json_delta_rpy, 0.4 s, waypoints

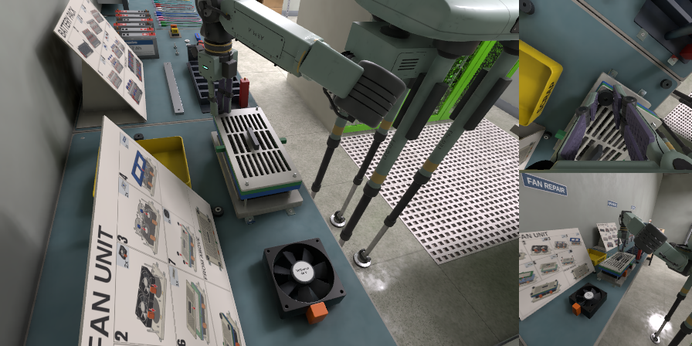R 630 -16 113, -1 1 -100, -84 -54 0, 23. Base. Camera 768 625 513, -29 -65 -70, -94 31 9

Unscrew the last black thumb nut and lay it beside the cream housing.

{"arm": {"position": {"x": 1.6, "y": -1.9, "z": 0.1}, "rotation": {"roll": -0.5, "pitch": -0.1, "yaw": 56.7}, "grip": 0.16}, "base": {"forward": -0.1, "left": 0.3, "turn_left": 0.0}}
